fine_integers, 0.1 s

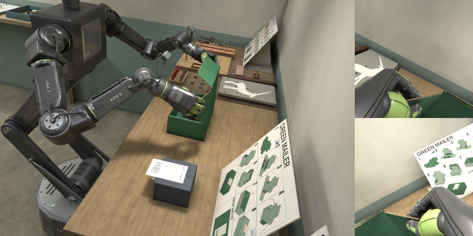R 591 -167 1015, 51 70 -50, 81 -58 0, 0, tips 14 39 125, 21 52 126, 4 54 125, -13 54 123, -28 49 110. L 604 138 1008, 47 -72 -51, -84 -55 0, 0, tips 15 -37 123, 21 -50 124, 4 -51 126, -13 -53 122, -28 -50 110. Base. Camera 666 -1060 1507, -14 83 -54, 97 23 10
59115,-16689,101457,-21211,-10857,-12280,0,1445,3934,12460,2072,5168,12579,356,5390,12526,-1324,5425,12282,-2787,4904,10958,60437,13825,100823,21004,-11299,11922,0,1533,-3687,12346,2125,-5034,12401,449,-5123,12553,-1281,-5269,12180,-2808,-4977,10960,0,0,0

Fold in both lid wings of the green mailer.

58361,-15595,101440,-22359,-9297,-12956,0,1651,5587,11873,2004,4283,12235,379,5173,12382,-1214,4857,12045,-2783,4899,10958,59595,12801,100802,22187,-9731,12545,0,1623,-4794,11981,2058,-4578,12236,437,-4471,12251,-1207,-4925,12029,-2777,-4837,10943,12,0,3
